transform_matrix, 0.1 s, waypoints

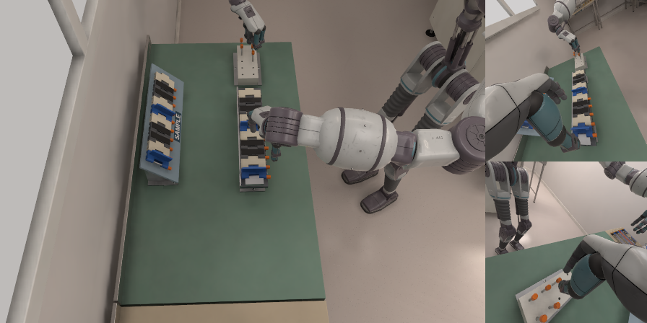R 597 -382 139, 0 0 -100, -20 98 0, 9, tips 22 37 153, 23 78 154, 8 54 93. L 801 126 268, 0 0 -100, 3 100 0, 94, tips 21 0 153, 30 -115 155, 6 -115 155. Base. Camera 1166 728 1282, -23 -47 -85, -91 42 1
right matrix: -0.980 -0.200 0.003 0.597 -0.200 0.980 -0.002 -0.382 -0.002 -0.002 -1.000 0.139; gripper: 0.009; thumb: 0.022 0.037 0.153; index: 0.023 0.078 0.154; middle: 0.008 0.054 0.093
left matrix: -1.000 0.028 0.000 0.801 0.028 1.000 0.001 0.126 0.000 0.001 -1.000 0.268; gripper: 0.094; thumb: 0.021 0.000 0.153; index: 0.030 -0.115 0.155; middle: 0.006 -0.115 0.155
base: 0.000 0.000 0.000

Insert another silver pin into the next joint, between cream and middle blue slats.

right matrix: -0.980 -0.200 0.003 0.597 -0.200 0.980 -0.002 -0.382 -0.003 -0.002 -1.000 0.132; thumb: 0.021 0.037 0.153; index: 0.023 0.079 0.154; middle: 0.008 0.054 0.092
left matrix: -1.000 0.011 0.003 0.801 0.011 1.000 -0.001 0.126 -0.003 -0.001 -1.000 0.269; gripper: 0.095; middle: 0.006 -0.116 0.155
